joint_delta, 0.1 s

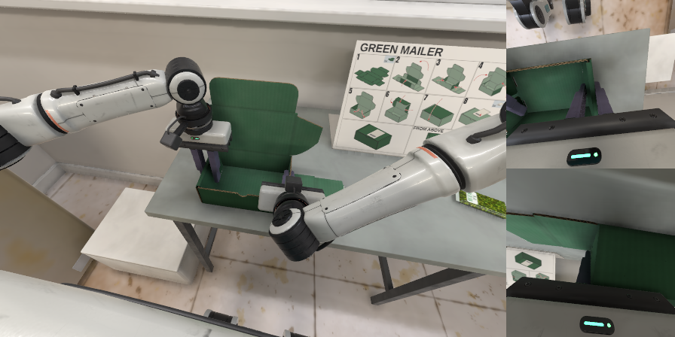R joints 95 4 -128 115 -156 86 -49, 502 -7 25, 85 5 -52, -5 100 1, 3. L joints 76 44 -77 104 82 -94 62, 451 196 34, -1 -2 -100, -6 100 -2, 21. Torso joints 259. Base. Head 12 50. Camera 145 16 464, 63 13 -77, 21 -98 0

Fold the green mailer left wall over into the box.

R502505497502499496499498 L503501498503495492506479 B500500500
